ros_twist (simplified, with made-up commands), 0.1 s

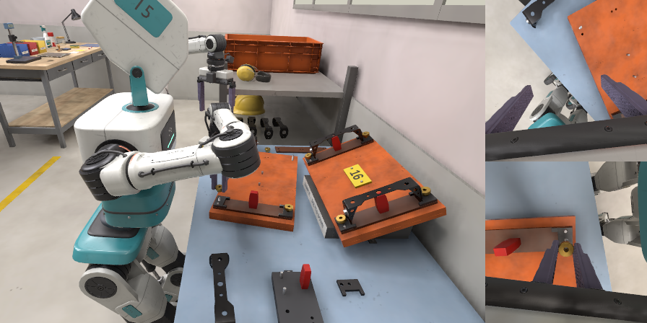R 297 6 953, 0 0 -100, -92 40 0, 27. L 271 330 1109, 0 0 -100, 87 -50 0, 128. Base. Camera 328 -824 1497, 5 88 -47, 100 -3 4

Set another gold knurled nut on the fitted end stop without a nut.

right_twist: {linear: {x: -0.001, y: 0.000, z: -0.012}, angular: {x: 0.00, y: 0.00, z: 0.28}}
right_gripper: {position: 0.000}
left_twist: {linear: {x: 0.000, y: 0.000, z: 0.000}, angular: {x: 0.00, y: 0.00, z: 0.00}}
left_gripper: {position: 0.128}
cmd_vel: {linear: {x: 0.000, y: 0.000}, angular: {z: 0.00}}
